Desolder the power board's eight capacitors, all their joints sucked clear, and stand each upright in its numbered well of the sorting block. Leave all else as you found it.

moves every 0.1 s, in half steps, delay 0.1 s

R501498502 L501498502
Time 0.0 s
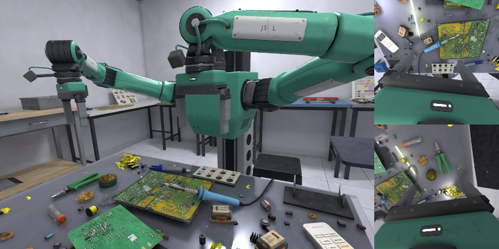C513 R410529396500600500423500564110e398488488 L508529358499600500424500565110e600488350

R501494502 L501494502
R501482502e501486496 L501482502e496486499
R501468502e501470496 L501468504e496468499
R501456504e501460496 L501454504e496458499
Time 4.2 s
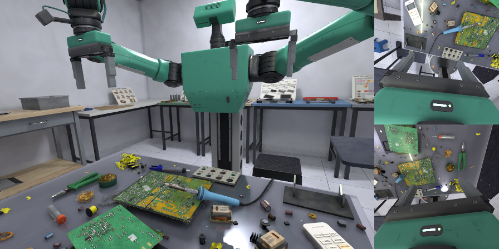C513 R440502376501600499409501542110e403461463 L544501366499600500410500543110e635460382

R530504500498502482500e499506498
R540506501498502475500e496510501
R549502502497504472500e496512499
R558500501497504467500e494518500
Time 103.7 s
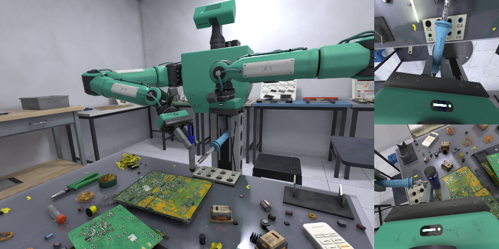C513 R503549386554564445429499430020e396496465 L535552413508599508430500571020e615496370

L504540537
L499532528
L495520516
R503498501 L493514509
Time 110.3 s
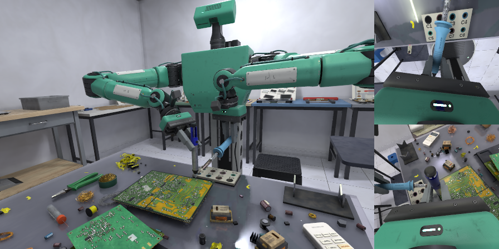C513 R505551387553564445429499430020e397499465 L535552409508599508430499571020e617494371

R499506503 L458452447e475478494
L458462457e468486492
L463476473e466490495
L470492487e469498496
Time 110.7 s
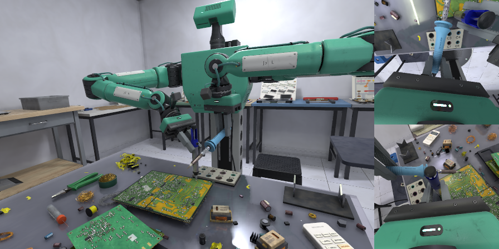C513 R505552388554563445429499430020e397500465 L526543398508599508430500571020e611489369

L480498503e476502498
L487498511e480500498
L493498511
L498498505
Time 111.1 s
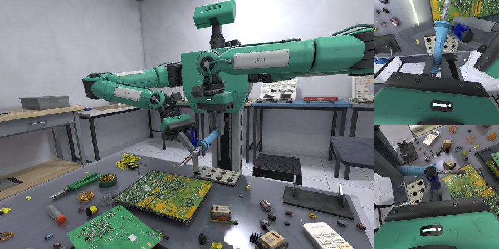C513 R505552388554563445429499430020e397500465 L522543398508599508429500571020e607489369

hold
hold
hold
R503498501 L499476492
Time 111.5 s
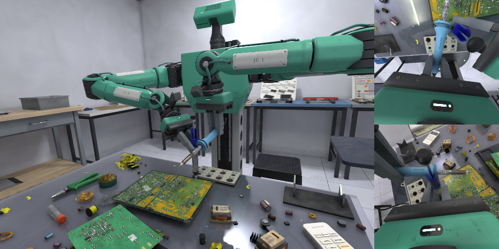C513 R505552388554563445429499430020e397500465 L522543398508599508429500571020e607489369

R503494501 L499452479
R500490500 L490436470
R498486501 L477432464
R495486498 L460424457
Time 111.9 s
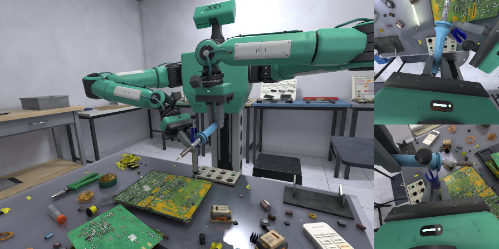C513 R505551387553564445429499430020e397499465 L520532392508599508430500571020e606484369

R494486496 L447426457
R497490499 L440444474
R499494503 L443474494e441480501
Re501488497 L463506504
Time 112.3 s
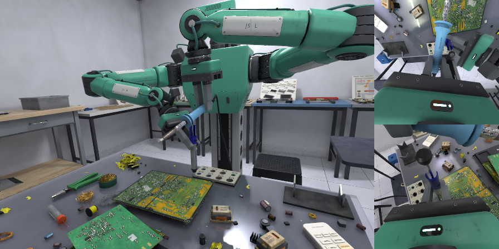C513 R504549387554564445429499430020e397497465 L508519385508599508430500571020e594477369

L487532506
L499544504
L503548501
L501548504
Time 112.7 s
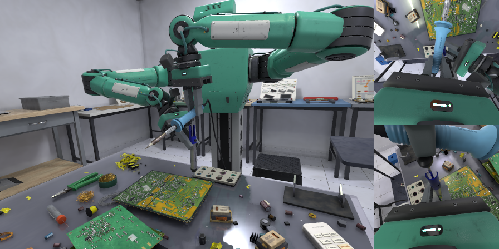C513 R504550387554564445429499430020e397496465 L505526385508599508430500571020e593481368

R503492501 L501544504
L501530504
hold
hold
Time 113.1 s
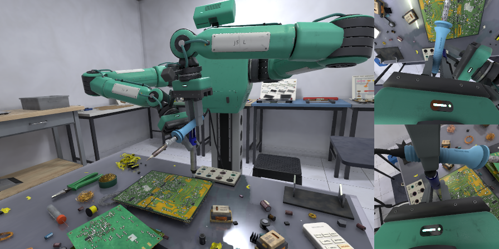C513 R504551387553565445429500430020e397496465 L505531385507599508430499571020e593484368

hold
hold
hold
hold
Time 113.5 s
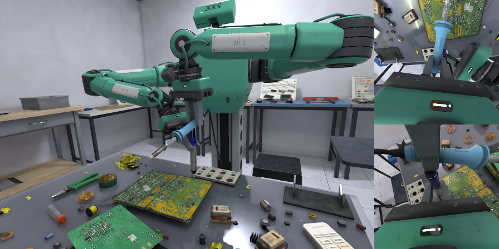C513 R504551387553565445429500430020e397496465 L505531385507599508430499571020e593484368

hold
hold
hold
hold
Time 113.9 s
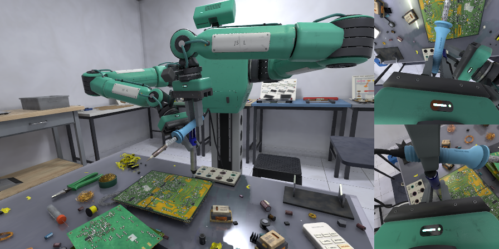C513 R504551387553565445429500430020e397496465 L505531385507599508430499571020e593484368

L503496503
L505482502
L511478501
L523478498
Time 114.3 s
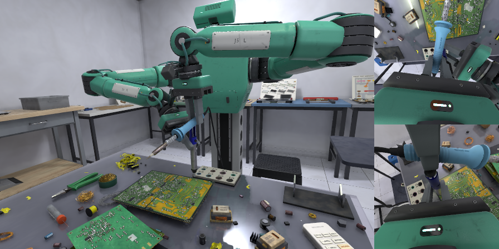C513 R504549387554564445429499430020e397495465 L505529385508599508430500571020e593482368

L536482494
R503500501 L547490496
L553498513
L557508531e548502505
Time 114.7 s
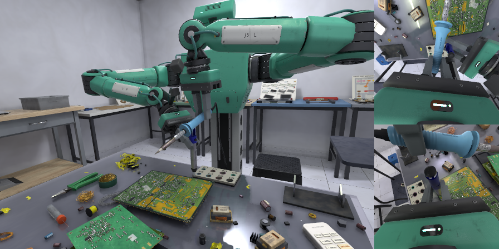C513 R504549386554564445429499430020e397496465 L514527384508599508430500571020e603482369

R503498501 L556516544e546504505
R503498501 L555524549
L552538552
R503500501 L547548556
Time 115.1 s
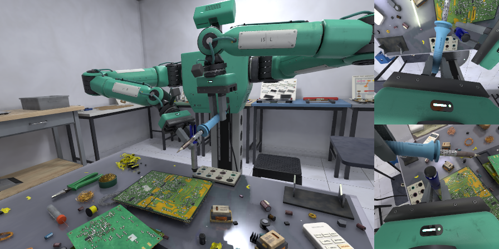C513 R505549386554564445429499430020e397496464 L526532394508599507430500571020e613484370

R503500501 L542558560
R503500501 L535562560
R503500501 L532566561
L525564561e504536501
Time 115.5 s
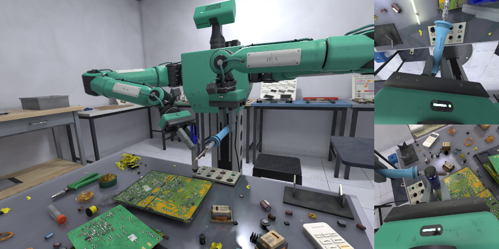C513 R505549386554564445429499430020e397496464 L534545406508599508430500571020e617492371

L515558556e493532498
R501498502 L506548549e482530498
L500538538e480528498
L496530527e482520498
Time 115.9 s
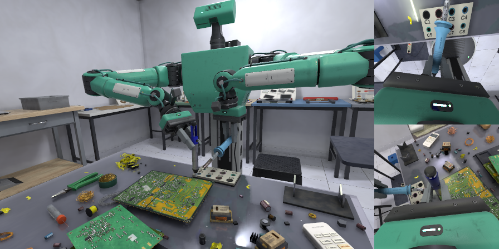C513 R505549386554564445429499430020e397496464 L537558417508599508430500571020e614499371

L493520517
L493514509
R501498502 L495506504
hold
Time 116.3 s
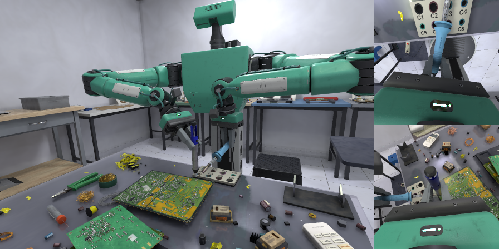C513 R505549386554564445429499430020e397496464 L535563420508599508430500571020e611501370

hold
hold
hold
L500500500
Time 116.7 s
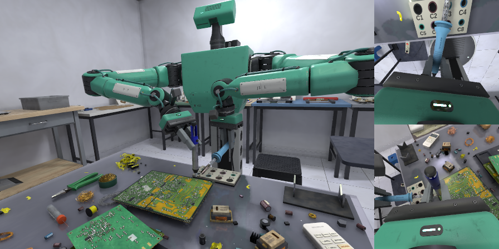C513 R505550386554564445429499430020e397496464 L535563420508599508430500571020e611501370

L497504499
L500506500
L501504504
L501502504
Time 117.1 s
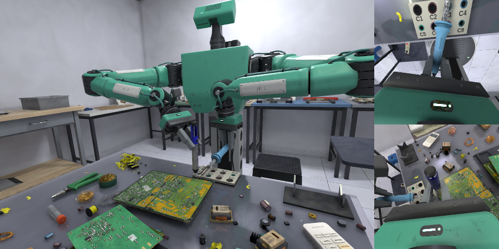C513 R505550386554564445429499430020e397496464 L535564420508599508430500571020e611502370

hold
hold
hold
hold
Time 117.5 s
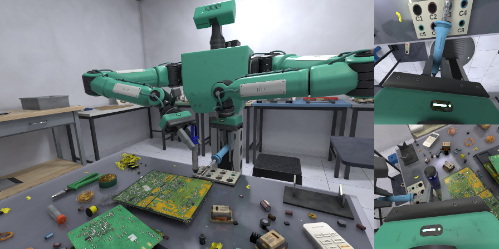C513 R505550386554564445429499430020e398496464 L535564420508599508430500571020e611502370

hold
hold
hold
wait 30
L504494499
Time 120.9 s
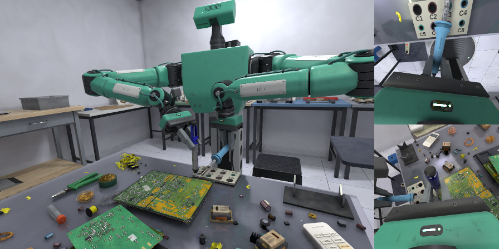C513 R505550386554564445429499430020e397496464 L535564420508599508430500571020e611502370

L512476485
R503500503 L519454468
R506506506 L508444451
R510510509 L491446442
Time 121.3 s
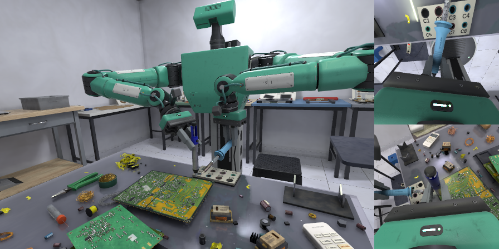C513 R506550386554564445429499430020e398497464 L538556413508599508430500571020e618497371

R506510506 L474446437
R501508504 L464448438
R501504502 L458452447
R501502502 L456460458
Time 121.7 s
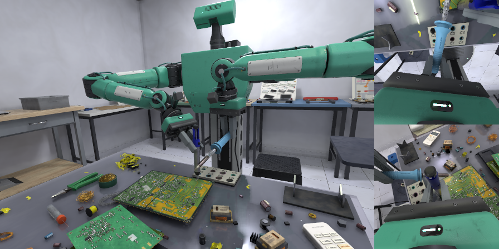C513 R507552387554564445429499430020e398499464 L531545400508599508430500571020e616491370

L463478473
L470492487e471492495
L479498501
L485498512
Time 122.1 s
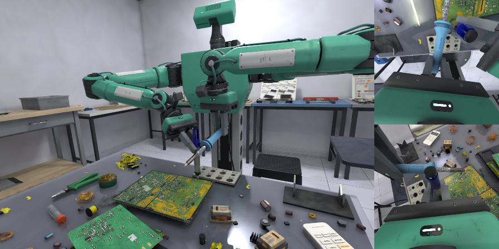C513 R507552387554564445429499430020e398499464 L524542396508599508430500571020e610489369

hold
L498498505
hold
hold
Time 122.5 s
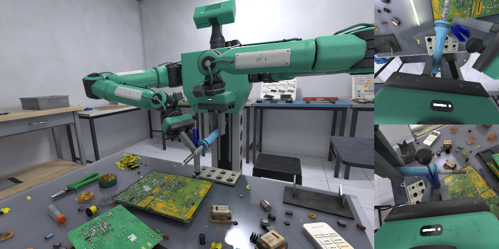C513 R506552387554564445429499430020e398500464 L523542397508599508429500571020e608489369

hold
L500494500
R503496501 L501474491
R503494501 L499452479
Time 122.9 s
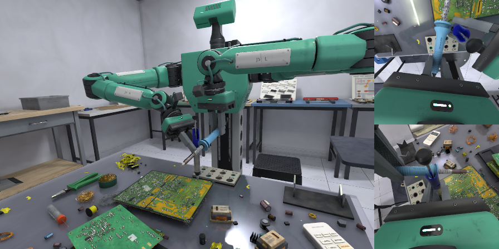C513 R507552387554564445429499430020e398499464 L523540396508599508430500571020e609488369

R500490500 L490438470
R497486499 L477432464
R495484498 L460426459
R492486496 L448426459
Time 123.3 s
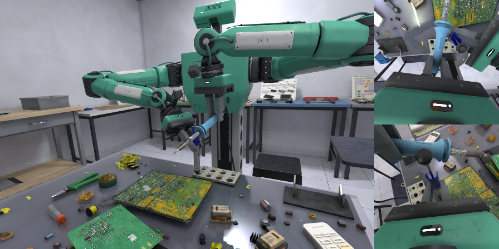C513 R506550386554564445429499430020e398497464 L518526388508599508430500571020e605481369

R495490498 L440444474e439466500
L442474492
L463508504
L487532505
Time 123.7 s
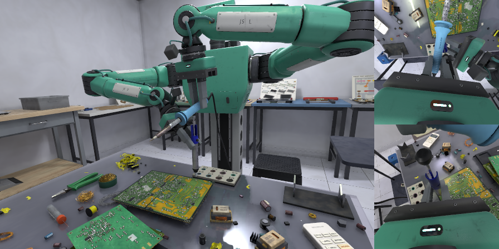C513 R505549386554564445429499430020e398496464 L507520384508599508430500571020e594477369

L499544504
L503548503
L501546504
L501544504
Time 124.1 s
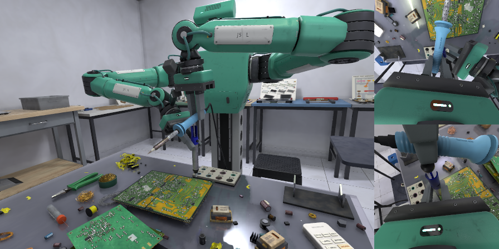C513 R505550386553564445429499430020e398497464 L506529384507599508430500571020e594482368

L503530503
R503488501
hold
L501512504
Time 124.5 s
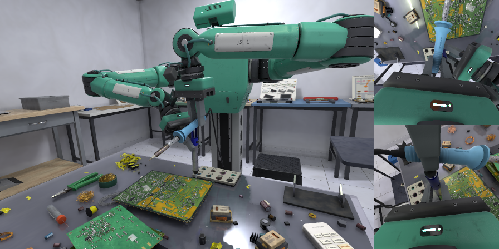C513 R505550386553565445429499430020e398497463 L506531384507599508430499571020e594484368

hold
hold
L503496503
L507480502
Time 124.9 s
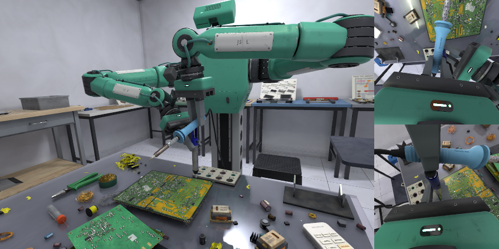C513 R505550386554564445429499430020e398497463 L506530384507599508430499571020e594483368

L516476499
R501498502 L530478494e526486502
R502500499 L544484493
R503500497 L556492497
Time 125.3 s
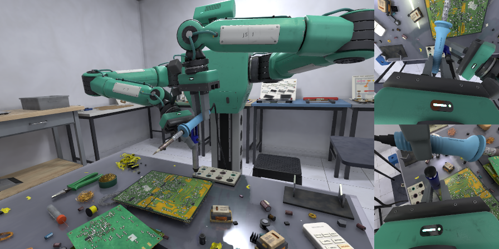C513 R506549386554564445429499430020e398496463 L512526383508599508430500571020e600481369

R504498494 L562500515
R506496492 L564510533
R507496489 L564526544
R507498489 L559540547
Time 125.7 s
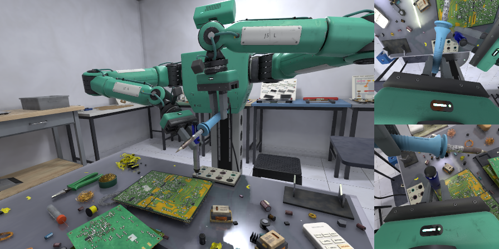C513 R507548383554564445429499430020e399496462 L526529389508599508430500571020e613483370

R504500488 L555554549e548522509
R505500490 L549562551
R505502490 L542570555
R505502490 L533576558
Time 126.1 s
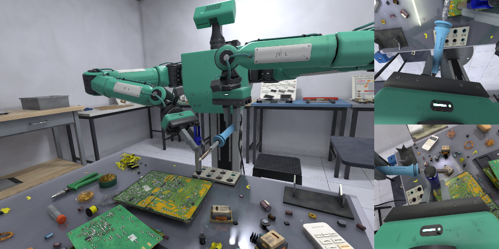C513 R508549380554564445429499430020e401496459 L537544400508599508430500571020e622489372

R504502492 L521570556
R503500497 L511560551
R502500499 L504548543
L499538534
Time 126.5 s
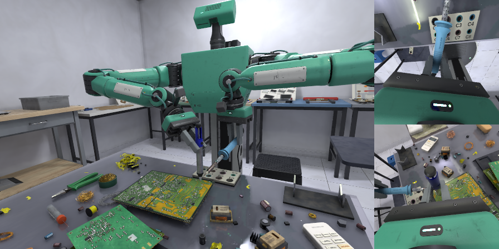C513 R509549379554564445429499430020e402496458 L540558410508599508430500571020e622498372

L495528521
L491516511
L495506504
L499500503
